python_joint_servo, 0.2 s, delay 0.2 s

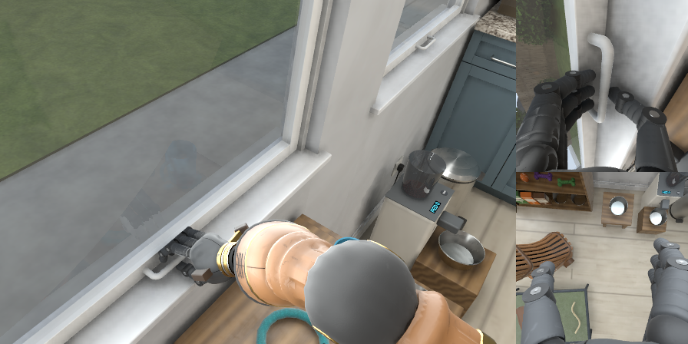R joints 30 97 118 -61 89 -112, 423 -384 1236, 28 33 -90, 80 -60 3, 126, tips 0 -75 145, 23 74 147, 0 74 147, -23 74 147. L joints -50 128 90 -143 37 -56, 614 687 978, 51 61 -60, -43 -43 -80, 16, tips 0 17 144, 23 -17 147, 0 -17 147, -23 -17 147. Torso joints 738. Camera 44 669 1716, 73 -16 -66, -14 -99 8
right.servo_j([0.520, 1.686, 2.060, -1.068, 1.546, -1.949])
right.gripper.move(0.126)
right.move_thumb(0.000, -0.075, 0.145)
right.move_index(0.023, 0.074, 0.147)
right.move_middle(0.000, 0.074, 0.147)
right.move_ring(-0.023, 0.074, 0.147)
left.servo_j([-0.880, 2.237, 1.562, -2.488, 0.650, -0.986])
left.gripper.move(0.016)
left.move_thumb(0.000, 0.017, 0.144)
left.move_index(0.023, -0.017, 0.147)
left.move_middle(0.000, -0.017, 0.147)
left.move_ring(-0.023, -0.017, 0.147)
torso.move(0.738)

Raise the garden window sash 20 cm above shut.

right.servo_j([0.499, 1.718, 2.060, -1.049, 1.516, -1.964])
left.servo_j([-0.886, 2.238, 1.556, -2.490, 0.645, -0.981])
left.gripper.move(0.013)
left.move_thumb(0.000, 0.019, 0.145)
left.move_index(0.023, -0.012, 0.147)
left.move_middle(0.000, -0.012, 0.147)
left.move_ring(-0.023, -0.012, 0.147)
